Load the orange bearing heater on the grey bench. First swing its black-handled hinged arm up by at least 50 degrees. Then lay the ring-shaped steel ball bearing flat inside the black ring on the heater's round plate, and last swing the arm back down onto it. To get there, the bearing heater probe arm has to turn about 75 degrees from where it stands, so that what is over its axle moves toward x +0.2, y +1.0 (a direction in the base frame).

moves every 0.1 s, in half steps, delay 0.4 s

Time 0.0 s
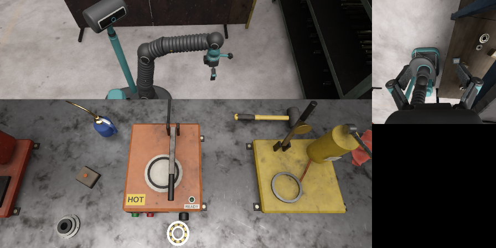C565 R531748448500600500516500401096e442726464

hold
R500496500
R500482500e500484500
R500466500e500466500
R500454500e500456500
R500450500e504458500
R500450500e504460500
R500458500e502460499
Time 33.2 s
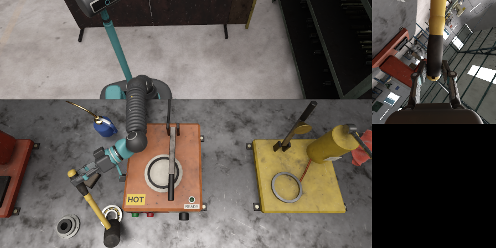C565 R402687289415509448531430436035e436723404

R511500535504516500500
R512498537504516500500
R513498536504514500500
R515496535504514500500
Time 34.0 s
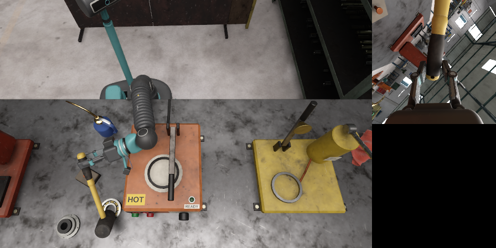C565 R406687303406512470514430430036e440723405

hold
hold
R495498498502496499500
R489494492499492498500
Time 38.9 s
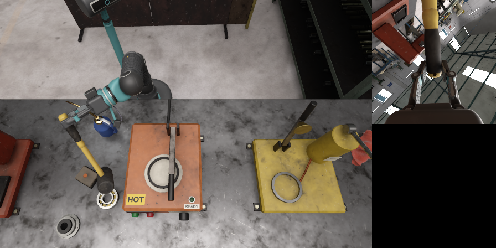C565 R402651328417508445539438432033e433708431

R544446565501480502500
R551450563499478503500
R558456559497478504500
R563460559497478504500
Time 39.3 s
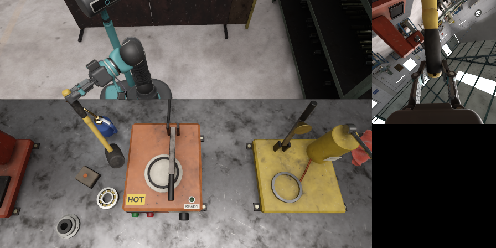C565 R409639342425509434550443435033e432704442

R570464555499478503500
R573468553498478501500
R577474551498480501500
R581480546497480499500
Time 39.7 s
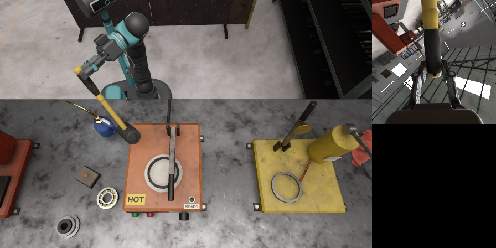C565 R420629356437508423562446443033e432703450

R586488539497480499500
R590498530499480498500
R593508519499482498500
R596514508498484497500
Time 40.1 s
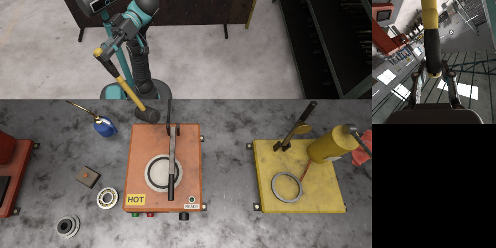C565 R436623368449508414572449452033e435703454

R598520502498484497500
R597524501498486497500
R592526501496488497500
R593530498499488498500
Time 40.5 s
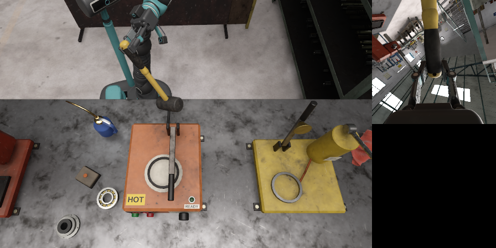C565 R454624374462509408578450463033e439703455

R591532499499490498500
R590534500498490497500
R588536501498490497500
R586538502498490497500
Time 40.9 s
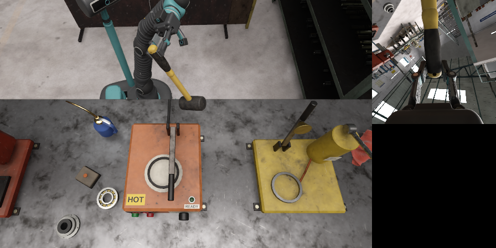C565 R475629374471508405581449471033e443703456

R586542502498492497500
R583542504498492497500
R584542506500490496500
R583544508499490494500
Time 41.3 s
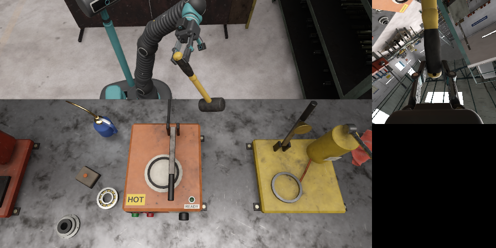C565 R494637374479509403583448477033e447704456

R581544509497490495500
R580544512497490495500
R583546513499488494500
R581546514499488494500
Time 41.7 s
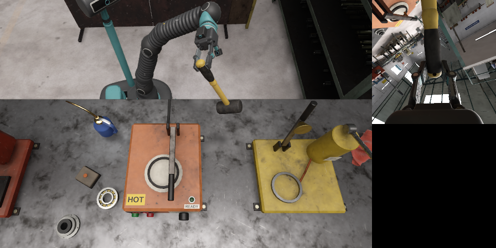C565 R512646375485508401583447483033e452705457

R580544515498488492500
R582544516500488491500
R581544517499488489500
R581544514499486489500
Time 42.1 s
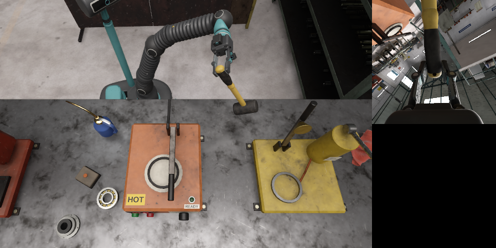C565 R530657378493507401582444490033e457707457

R580542512499486487500
R585540512500484484500
R587536508499484482500
R587536504501484481500
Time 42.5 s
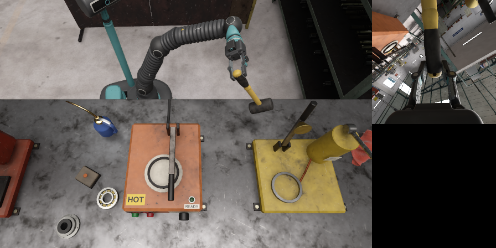C565 R547667381502507400580440498033e463709458

R584536503501486481500
R577536502502488483500
R569536500501488486500
R556532498500490488500
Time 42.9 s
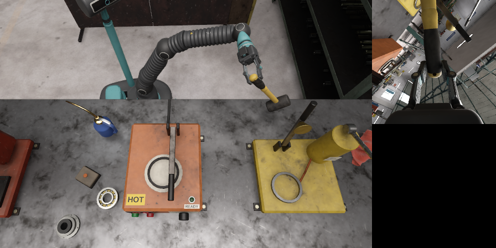C565 R566675383515506401573432506033e470712458

R544528496501494490500
R531522494501496493500
R519518494
R510512497
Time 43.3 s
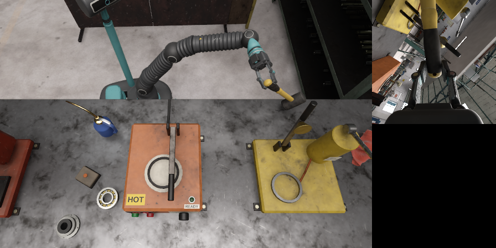C565 R583685383525506403565425512033e481719456

R506508499501500502500
hold
hold
R495510498502500499500
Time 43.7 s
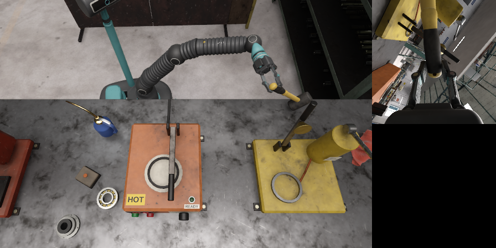C565 R588688382527505404561422513033e484721455

R486518496504502495500
R473530492508504491500
R459540489512508484500
R451550486519512480500
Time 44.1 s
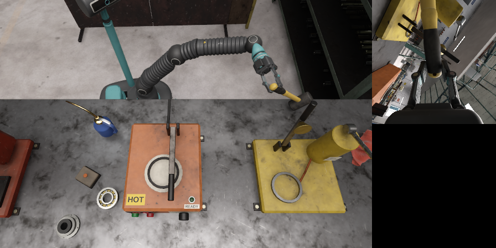C565 R588688382527505404560421513033e484721455

R450554485523514480500
R455552486526516481500
R460550490535518485500
R468546493536518487500
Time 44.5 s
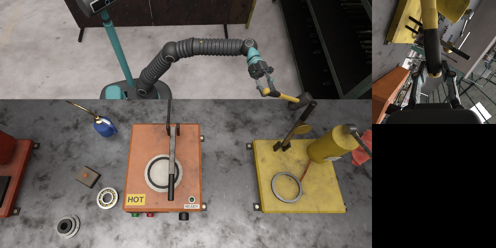C565 R581695380524508403551414505033e478716456

R475544493533516486500
R478540494533514489500
R481538495533514489500
R484536495534514490500
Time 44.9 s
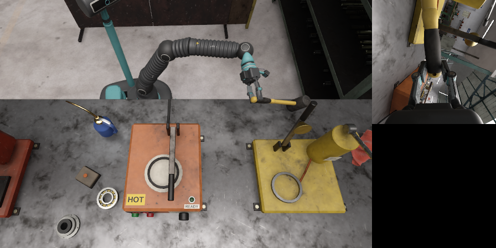C565 R572706378515527405537409480033e472713455

R485534494534512490500
R485532494534512490500
R488532495535512492500
R490530494536512491500
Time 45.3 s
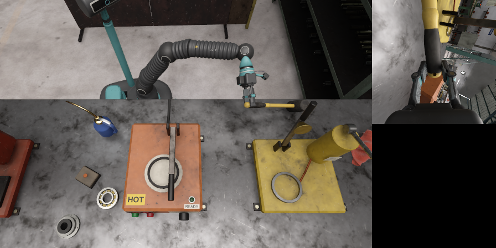C565 R568715376509548413524414455033e473714453

R490530494536510491500
R490528494534510490500
R491528496533508489500
R491528496533506486500
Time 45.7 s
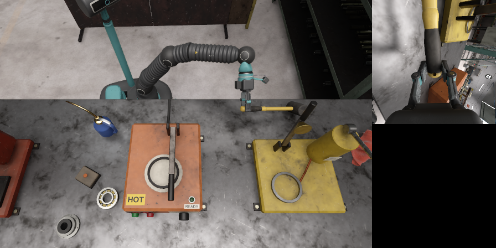C565 R565723375507571430512429430033e477717447

R492526498535506485500
R494524497534504483500
R495524496533504481500
R495522496533504481500
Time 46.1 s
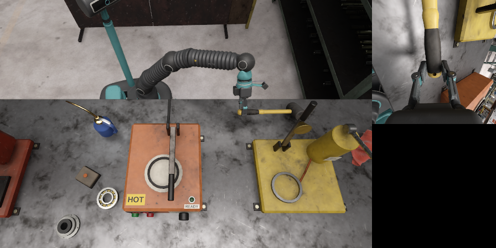C565 R563728374509584447504447416033e478719443

R496524497534504483500
R496524497534504483500
R498522497532504487500
R497514495525504491500
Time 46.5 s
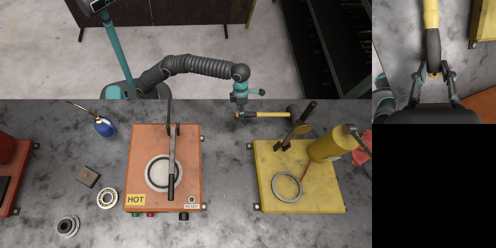C565 R562734374518594470498470405033e476720437

R500508496515502494500
R499502498508502498500
R500504500503502498523
R500502500
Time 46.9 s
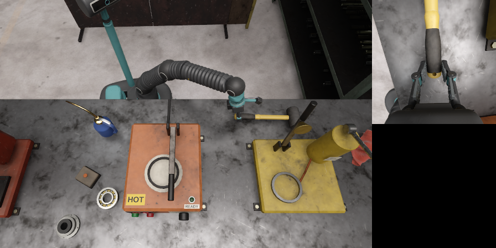C565 R561739373527596494495495400033e474721430

hold
hold
hold
hold
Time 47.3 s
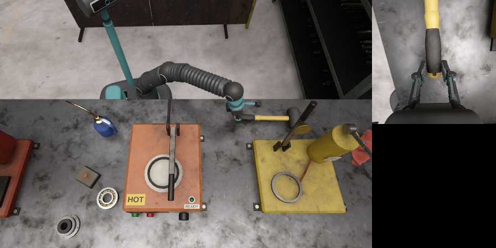C565 R561740373529596499494500400033e474722428

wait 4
R500502500
R500504500
hold
hold
hold
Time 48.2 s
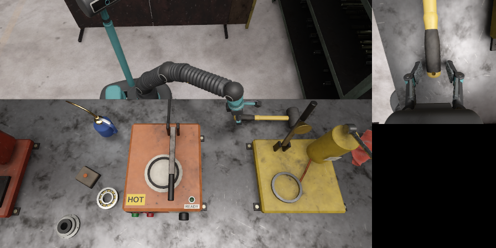C565 R561740373529596498494500400056e474722428

R497488499499500498500
R491478496496502497500
R478464485490504494500
R467456470483508494500
R457454456473512497500
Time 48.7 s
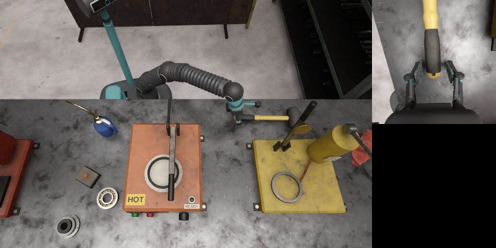C565 R561741373529596498494500400056e474722428

R452460444467514503500
R451462442464514506500
R451464442463514507500
R451464445464512509500
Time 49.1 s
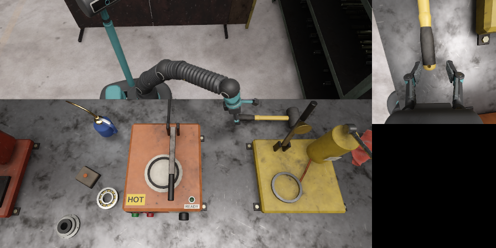C565 R557734369532594491491493401056e470719430

R452462447462510510500
R454460450463510512500
R454458455463508512500
R456456458461508513500
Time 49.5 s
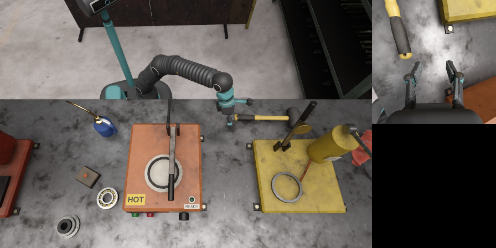C565 R546725356526588462481466408056e463714435

R458454462461506513500
R461450464462504514500
R461446467462504514500
R462444469464502513500
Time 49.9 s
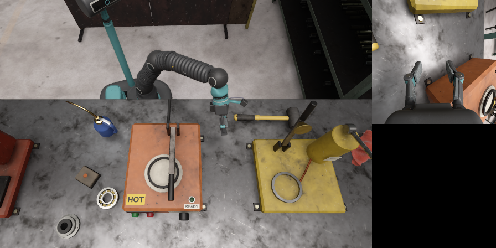C565 R537717347518579441479444420056e459712438

R464442470464502513497
R465438471462500514500
R466438473461498513500
R465434474463498512500
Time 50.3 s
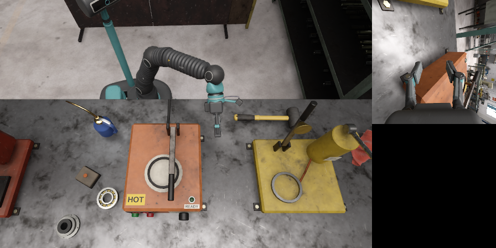C565 R528707339509561421483423439056e455709442

R469436474463496512496
R470436476463494512500
R470436476463494512500
R469438474464492513500
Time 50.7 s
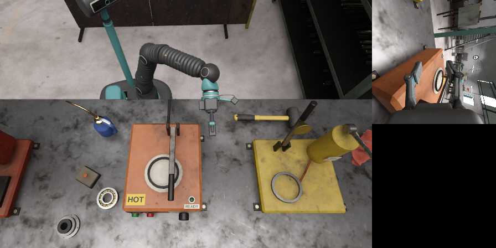C565 R520694332504538408492408462056e450707445

R469440474464488513497
R464446470466484512500
R461454464470480512500
R451468459476478511500
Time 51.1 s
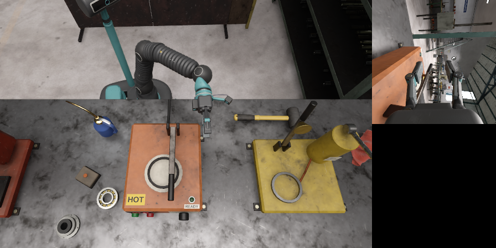C565 R514680327505513401501401487052e445705447

R445482455483476510497
R442492459490476506500
R447500463494476506500
R454502471497478506500
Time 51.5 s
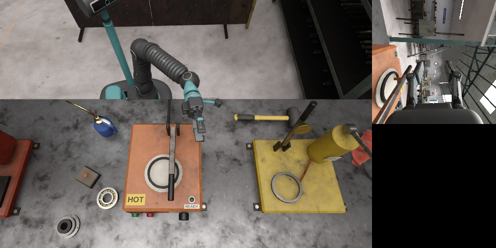C565 R507668320516490402511401512049e439704449

R461504476499480507500
R465506478501478511500
R465508478505476513497
R465512478508474518500
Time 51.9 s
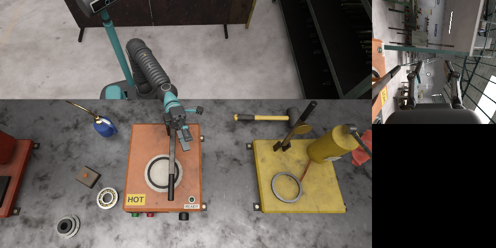C565 R494666310536482408513404524046e433703448

R468514479508474523500
R472518479510476526500
R477520479514480529500
R477526476516486532500
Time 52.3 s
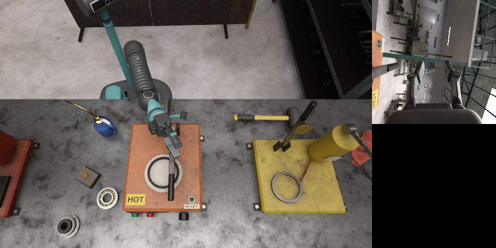C565 R487668306550487414516404524046e431704444

R473530472517492534500
R465538471519498533500
R460544470519504530500
R463548471517508527500
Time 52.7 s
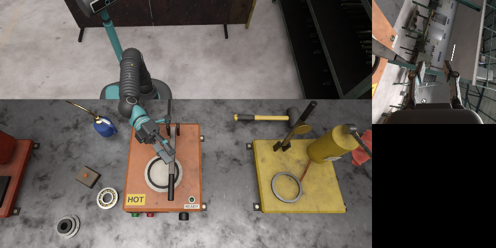C565 R480672301566507425533408520043e430708430

R472550470515510523500
R492538477511508515500
R505524484506504506500
R508510493
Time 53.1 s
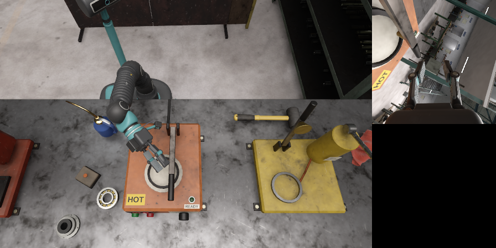C565 R473679296562530428552415509043e429713419

hold
R501500502
hold
hold
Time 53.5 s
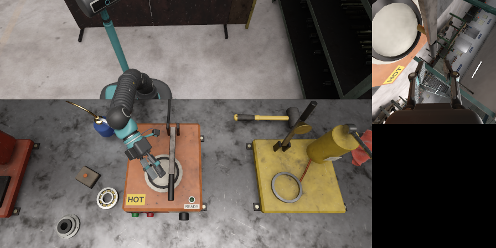C565 R470687291554542428561421500043e430717412

R505504497
R514510492
R526518485498500501500
R534524483
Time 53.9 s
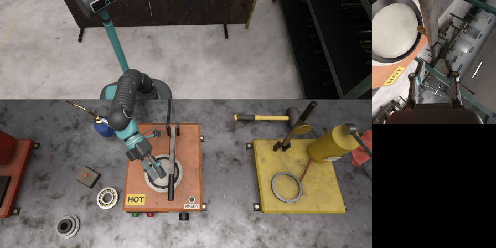C565 R471688290554543428561421499043e431717412

R538526481
R533524481
R526520485
R517514490
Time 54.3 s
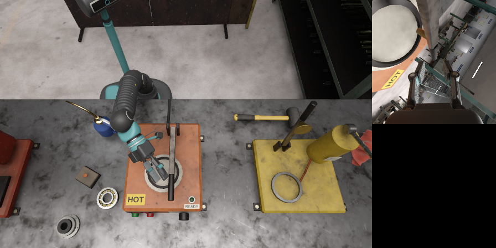C565 R474690288554542427561421500043e432717411

hold
R503502501
hold
R500500500500500500460
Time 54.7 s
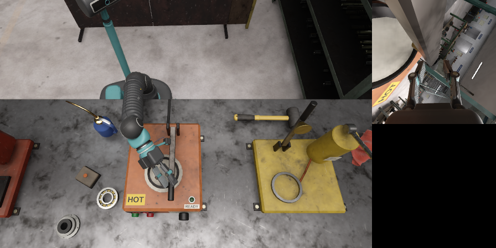C565 R481695285554542427562421500043e435719410

R500500500500500500460
R500500500500500500460
hold
hold
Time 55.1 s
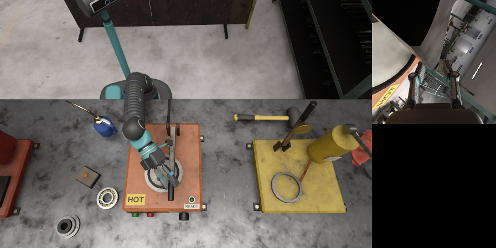C565 R482696284554542427562421500043e435719409

R500498500500500500466
hold
hold
hold
hold
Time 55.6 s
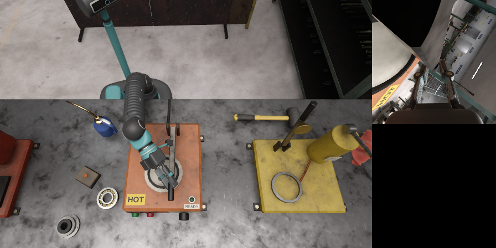C565 R482696284554542427562421500022e435719409

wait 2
R501492502496500500500
R501482502491500500500
R500464504482500501500
R501450506475500500500
R500438512468500500500
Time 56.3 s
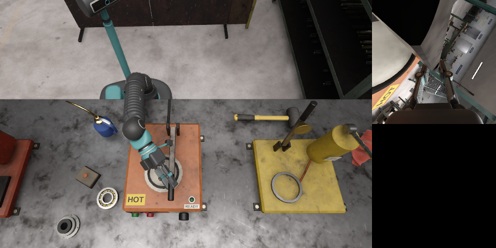C565 R482696284554542427562421500022e435719409

R501432518463500500500
R501430522463500500500
R501432527463500500500
R502434531463500500500
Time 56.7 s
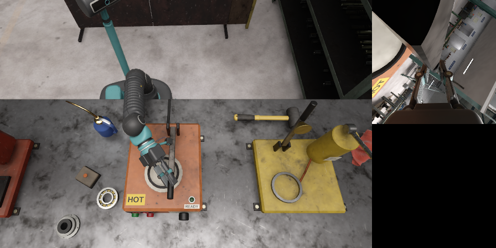C565 R482686285554528421562423515022e435716415

R502436536463500500500
R503438542463500500500
R502442545463500500500
R502446549464500502500
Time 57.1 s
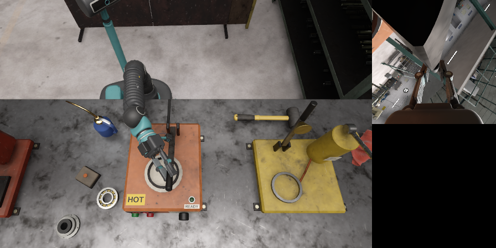C565 R482672290554506416562430535022e433711424

R503450551464500502500
R503456554466500501500
R503460554466500501500
R503464558466500501500
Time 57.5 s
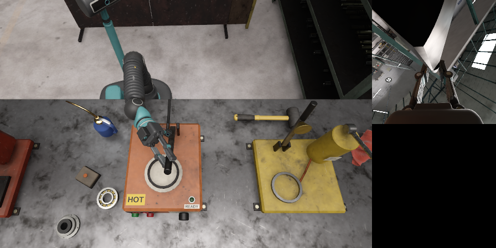C565 R482661297554485417562440551022e432708431

R504464564464500502500
R503468567464498502500
R504474569463498503500
R504480569462500501500
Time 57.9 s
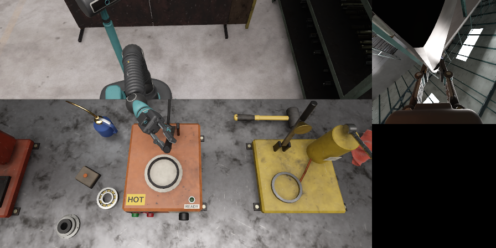C565 R482651308554465423562455564022e431705440

R504484571462500501500
R503490567466500501500
R505494562469498502500
R503498546476498502500
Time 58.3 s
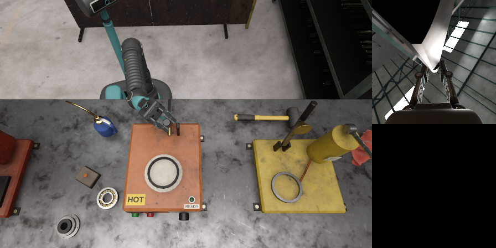C565 R482644324554443437562477575022e429703450

R504500532485498502500
R504502516492498502500
R503502505497498502522
hold
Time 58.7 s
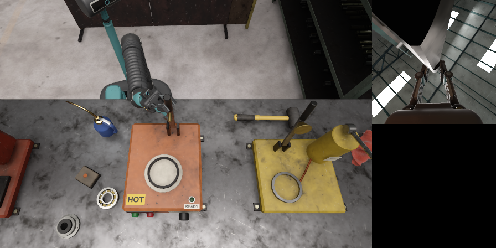C565 R482642335553432450563492578022e428702455

hold
hold
hold
hold
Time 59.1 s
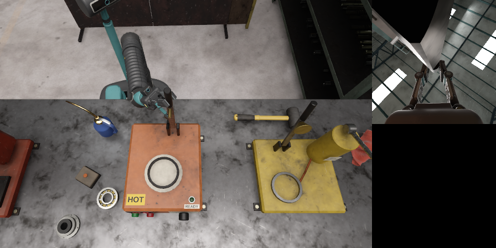C565 R482641338554429454563497578022e427702457

R501500502500500500500
hold
hold
hold
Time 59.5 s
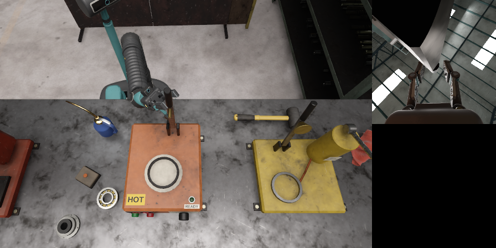C565 R482642338554430454562497578044e427702456

R491504505
R479508512502500499500
R462512522509498495500
R448514527515496489500
R442514528522494483500
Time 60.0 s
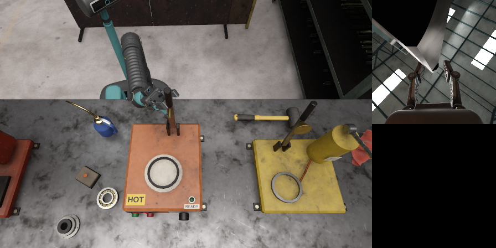C565 R482642338554430454562497578044e427702457

R444514523528492480500
R448512518529492479500
R451510511530492476500
R457510508529492474500
